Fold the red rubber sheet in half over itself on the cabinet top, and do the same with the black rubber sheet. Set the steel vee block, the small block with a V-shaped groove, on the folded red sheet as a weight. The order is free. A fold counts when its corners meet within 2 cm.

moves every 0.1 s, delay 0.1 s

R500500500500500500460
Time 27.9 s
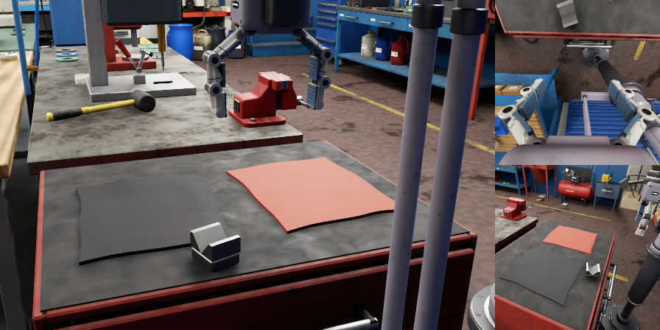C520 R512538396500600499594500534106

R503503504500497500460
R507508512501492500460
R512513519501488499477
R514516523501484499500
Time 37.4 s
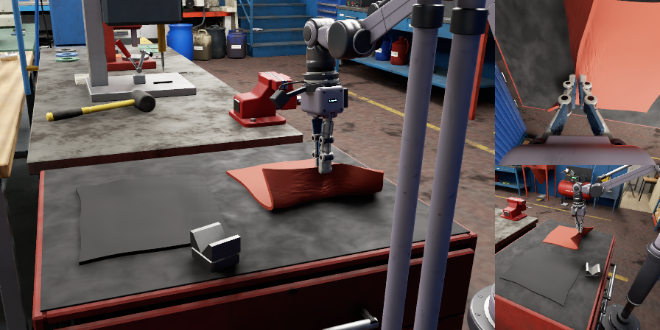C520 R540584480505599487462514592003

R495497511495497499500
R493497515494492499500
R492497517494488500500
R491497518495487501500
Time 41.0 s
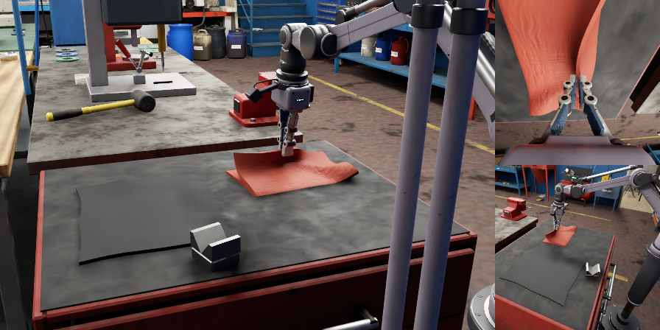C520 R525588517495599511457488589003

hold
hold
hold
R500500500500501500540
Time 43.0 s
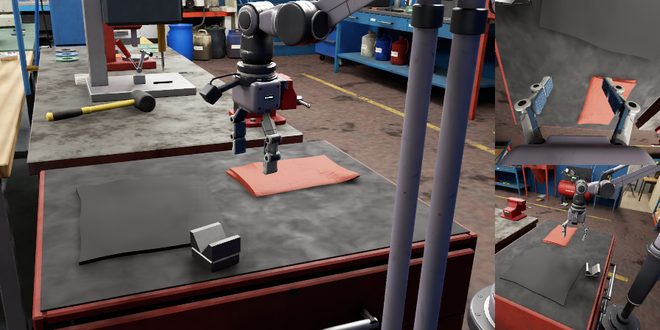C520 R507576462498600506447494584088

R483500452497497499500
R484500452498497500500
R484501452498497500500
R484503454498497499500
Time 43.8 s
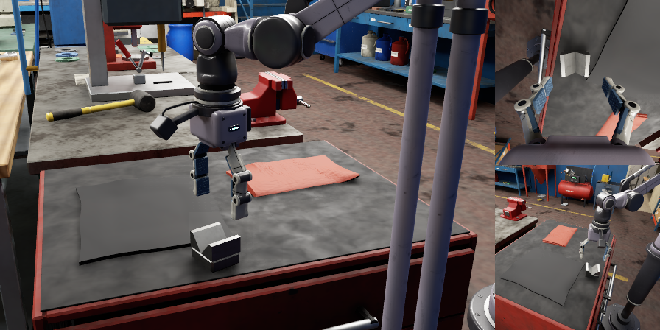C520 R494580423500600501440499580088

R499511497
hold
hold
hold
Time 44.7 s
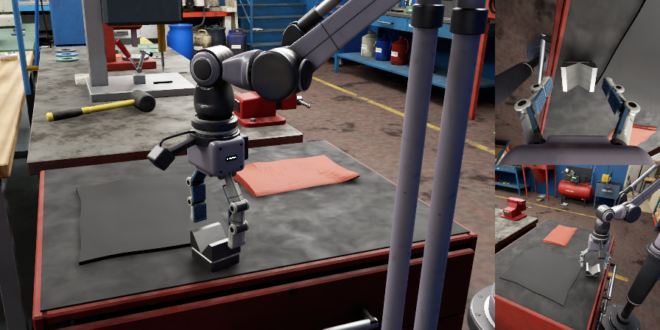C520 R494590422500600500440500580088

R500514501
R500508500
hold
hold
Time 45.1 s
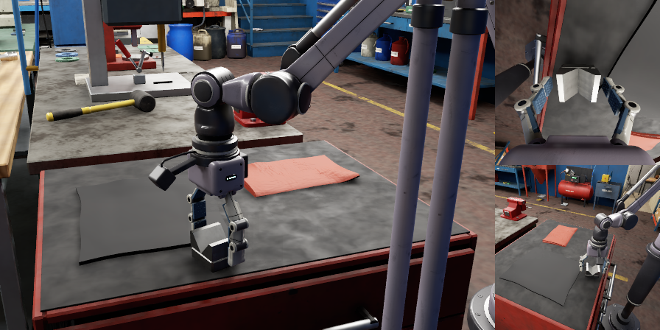C520 R494596422500600500440500580088

R500499500500500500460
R500500500500500500460
R500500500500500500460
R500500500500500500460
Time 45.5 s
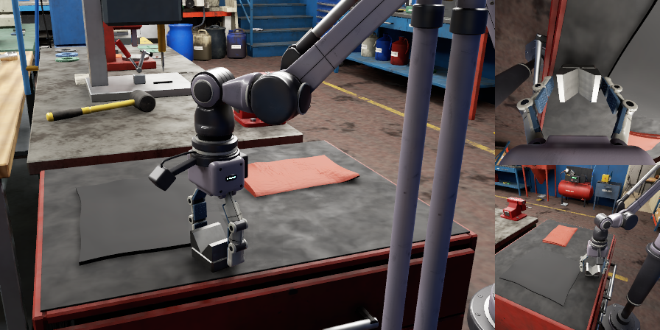C520 R494596422500600500440500580076

R501500499500500500490
R501500499500500499490
R501500499500500499490
hold
hold
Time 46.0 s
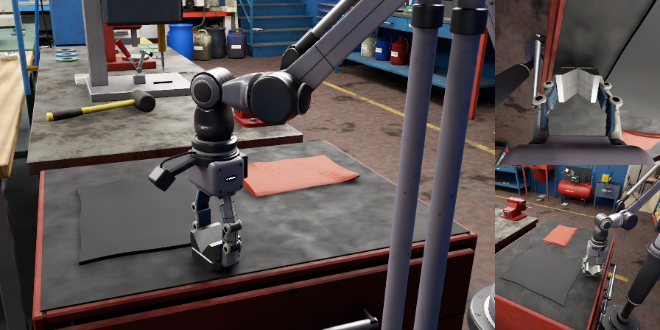C520 R494596422500600500440500580060

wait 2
R500491499
R501481500
R501471504
R503465509
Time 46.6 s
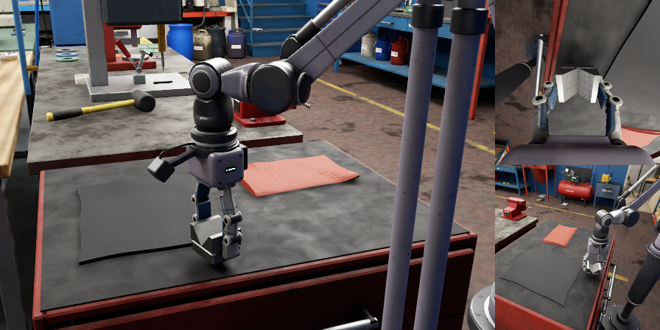C520 R494592422500600500440500580059

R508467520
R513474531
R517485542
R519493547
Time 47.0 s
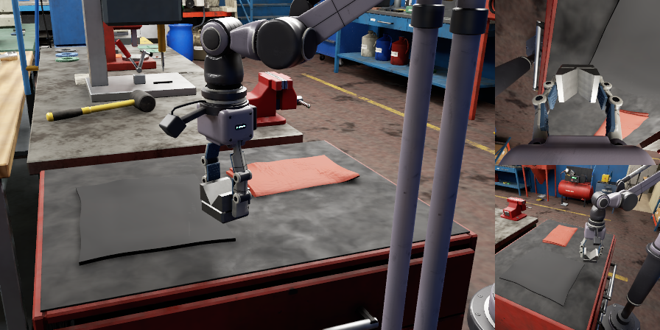C520 R498579432500600500440500580059

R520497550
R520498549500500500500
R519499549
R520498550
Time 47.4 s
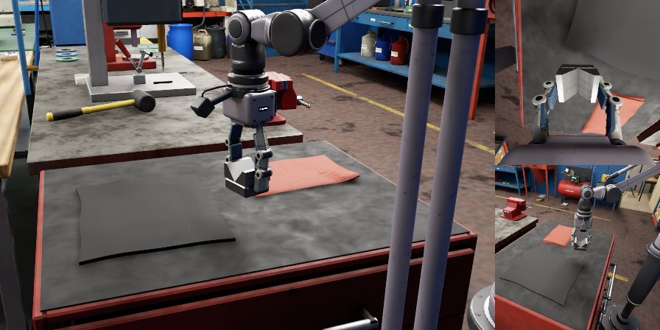C520 R506579453500600500440500580059

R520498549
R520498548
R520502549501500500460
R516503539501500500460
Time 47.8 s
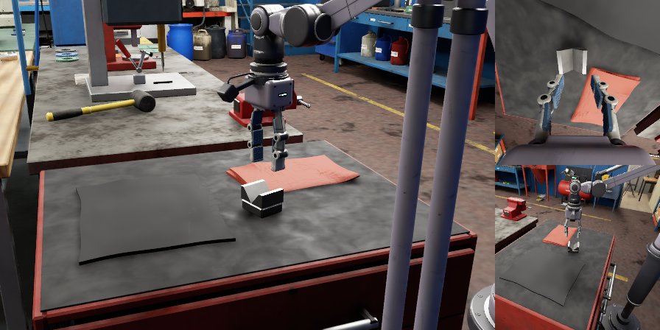C520 R515578475500600499440500580050

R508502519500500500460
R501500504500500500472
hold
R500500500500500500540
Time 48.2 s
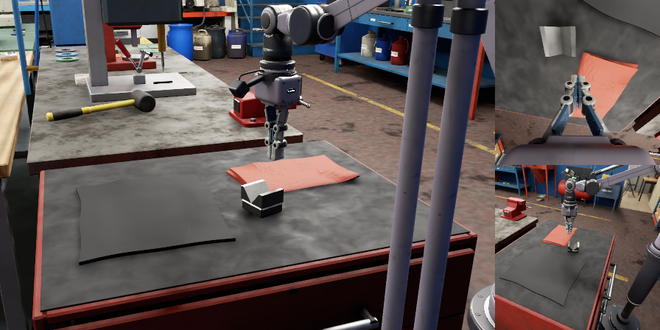C520 R518579483500600499440500580000

R499502495500500500540
R496505489500500500540
R492507482500499500540
R491509478500499500540
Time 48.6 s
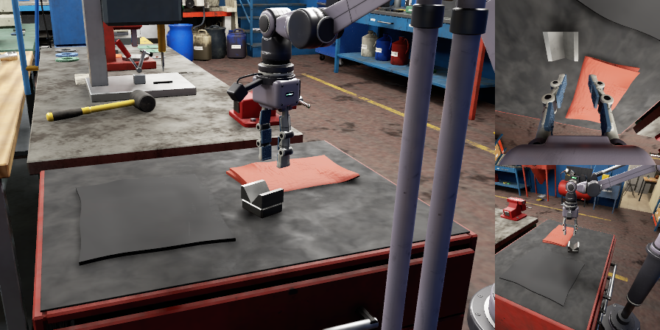C520 R517580480500600499440500580044

R490509476500499500536
R491509477
R492507481
R494505485500500500500
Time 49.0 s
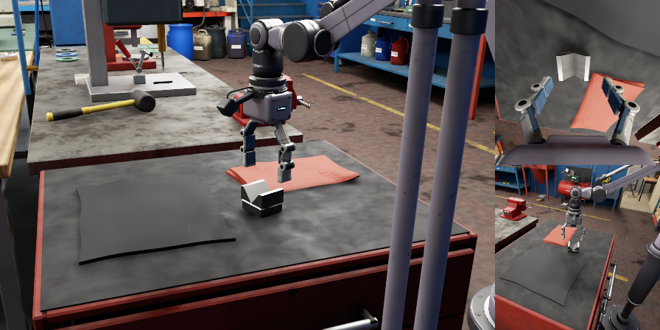C520 R513584471500600500439500579088

R496503491
R499502497
hold
hold
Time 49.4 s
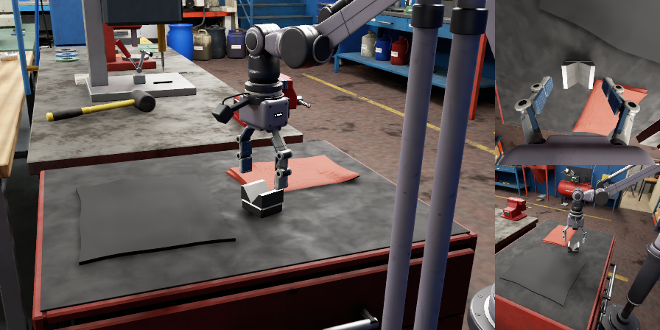C520 R511585467500600500439500579088

R501506501
R501513502
R501518502
R500519501
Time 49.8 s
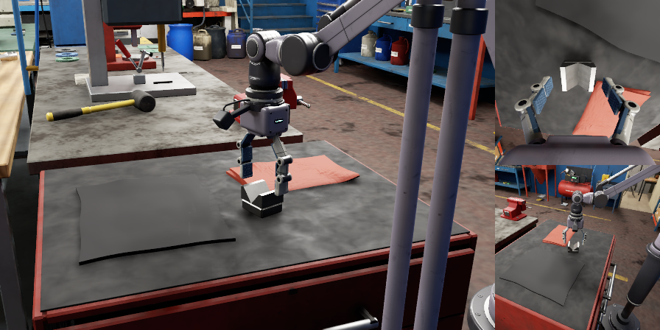C520 R512588467500600500439500579088

R500517500
R500513500
R500507500
hold
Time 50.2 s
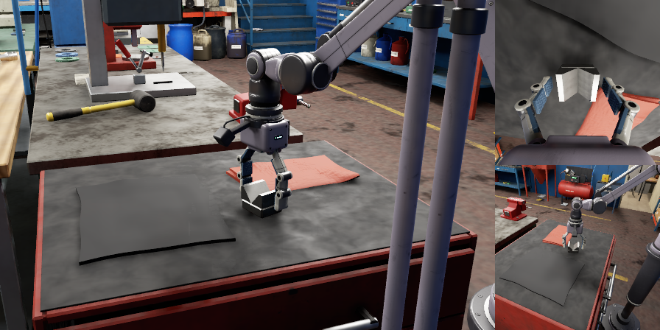C520 R512596467500600500439500579088

hold
R500500500500500500460
R500500500500500500460
R500500500500500500460
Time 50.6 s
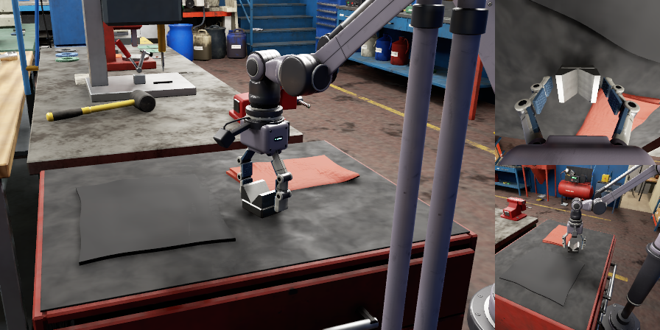C520 R512596467500600500439500579084

R500500500500500500460
R500500500500500500490
R500500500500500500490
R500500500500500500490
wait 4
R500491500
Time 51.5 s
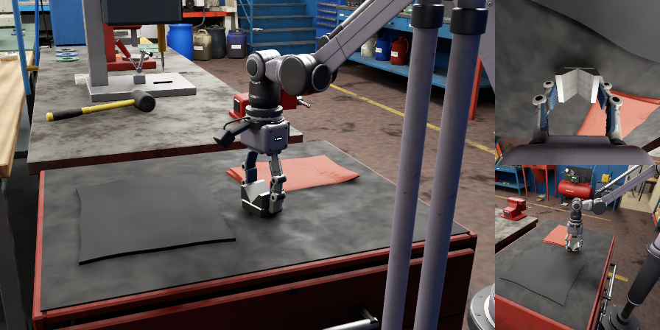C520 R512596467500600500439500579060

R501481500
R502472503
R503466508
R507467518
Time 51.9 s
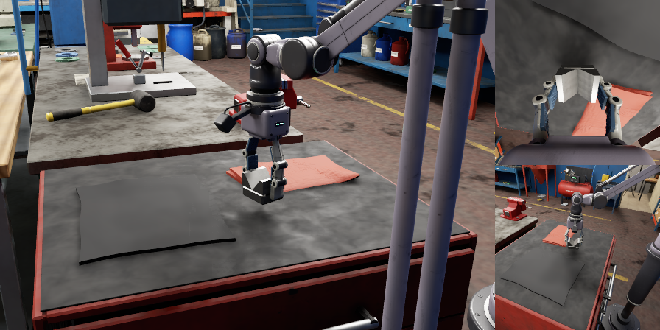C520 R512588468500600500439500579060

R512473529
R516484539
R518493545
R519498548
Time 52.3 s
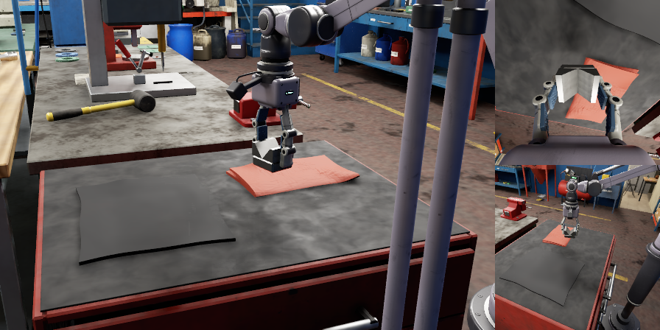C520 R517579479500600500439500579060

R519499547
R518503544
R516509539
R512517530
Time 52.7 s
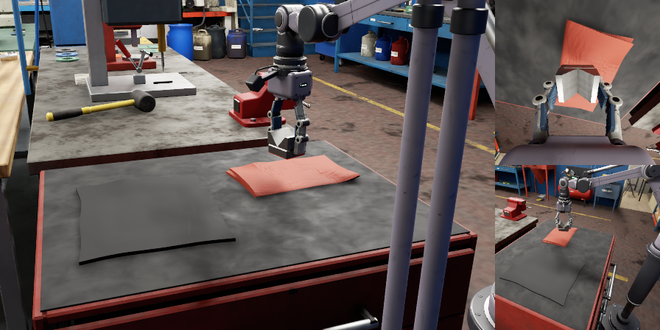C520 R525580502500600500439500579060

R507523519
R503523509
R502520504
R500514501
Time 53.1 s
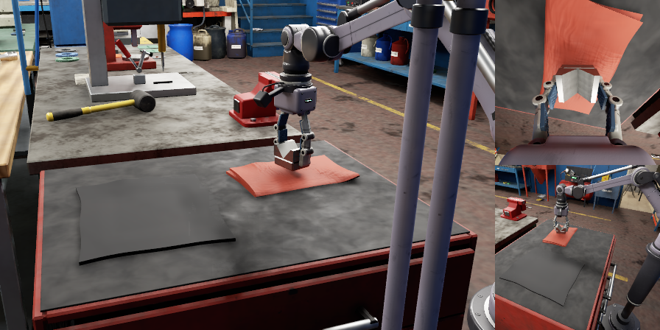C520 R528590509500600500439500579060

R500508500
R500503500
hold
hold
hold
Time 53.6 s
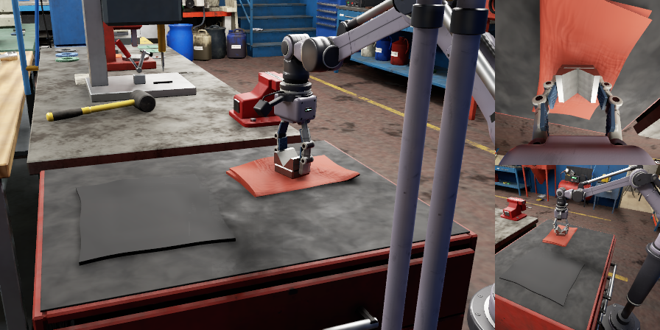C520 R528594509499600500439500579060

hold
hold
R500498500
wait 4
R500498500
hold
R500498500
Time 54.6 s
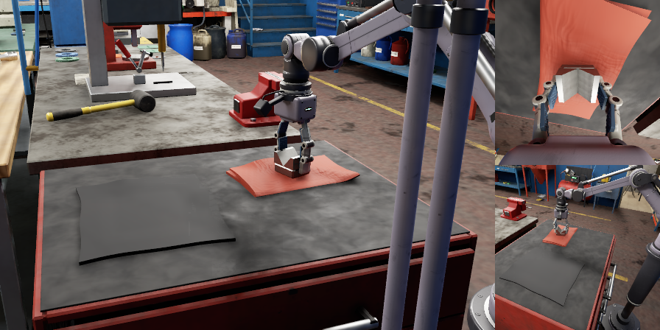C520 R528593509500600500439500579060

hold
hold
R500498500
hold
hold
R500500500500500500522
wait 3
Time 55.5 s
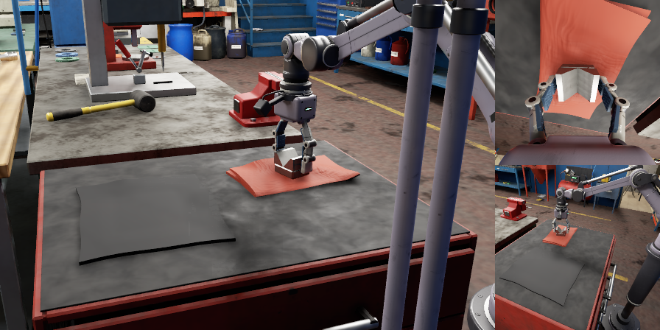C520 R528593509500600500439500579072

R500500500
R500493500
R499484499
R497474496
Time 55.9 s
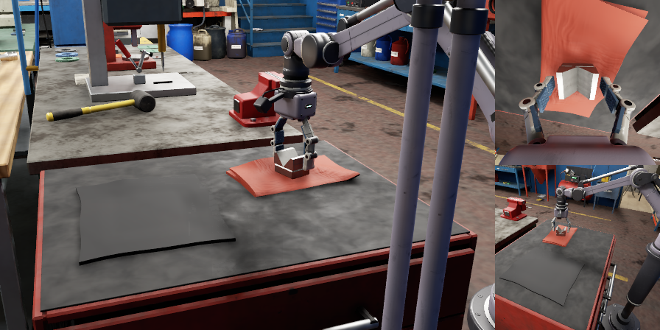C520 R528591509500600500439500579082

R493466491501502500500
R484469480501504500500
R476477468501504500500
R470489460502505501500
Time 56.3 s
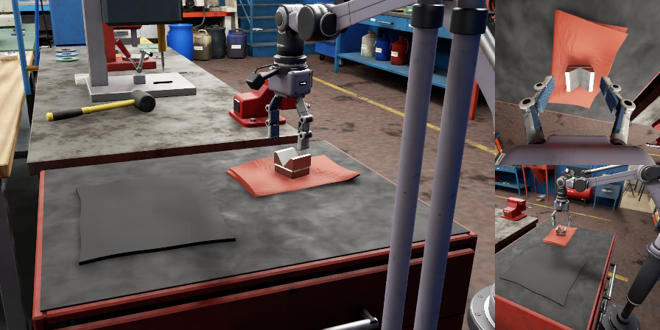C520 R523578503500600501442499581082

R468499459502505501480
R467503458501505501500
R468503457501505501500
R468503457501505501500
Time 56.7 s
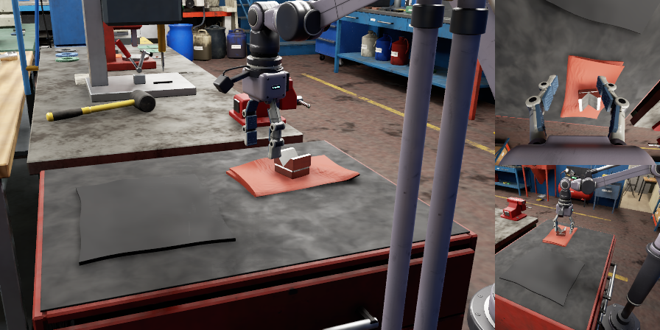C520 R512577487499600503447496585071

R467503458501505501500
R467503458501505501500
R467504457501505501500
R468504458501505501500
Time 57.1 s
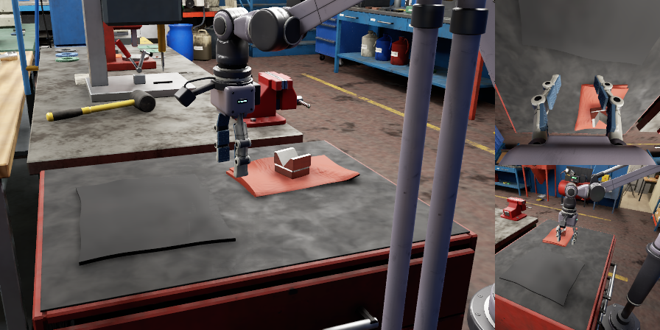C520 R496579466498600506455494589062

R467504457501505501500
R468503458501505501500
R468504458501504501500
R469509460501504501500
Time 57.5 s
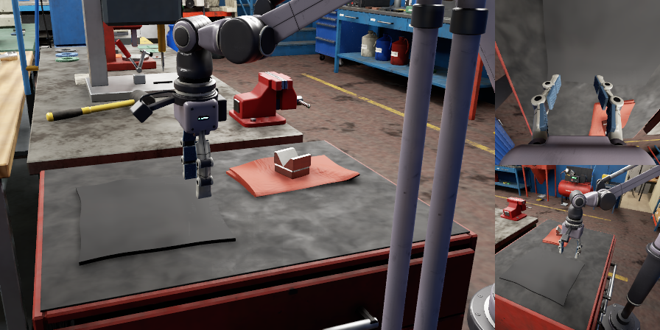C520 R482580448498600508462491592062

R471515463501505501500
R478522472501504501500
R487527482500503501500
R494526492500502501500
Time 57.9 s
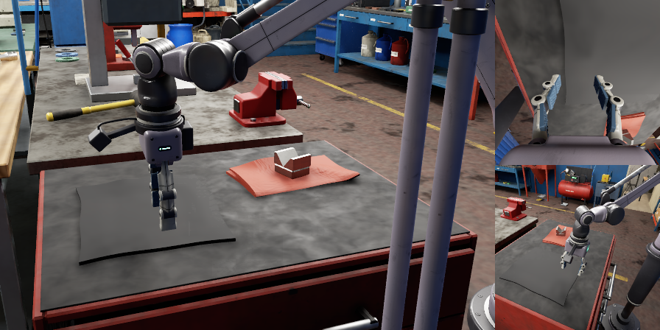C520 R472587435497599510467489594062

R498521497
R500512500
hold
hold
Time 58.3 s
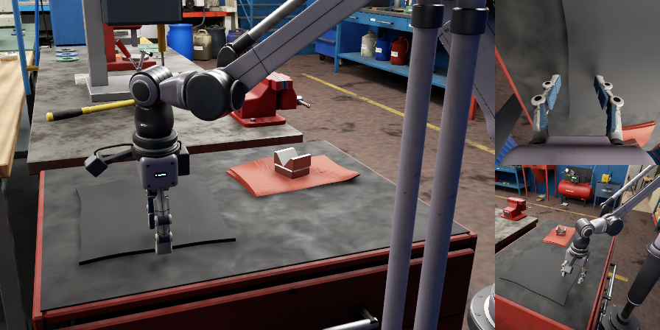C520 R471596432497599511469489594062

hold
R500500500
R499503500
R499505500
R499505501
R499505501
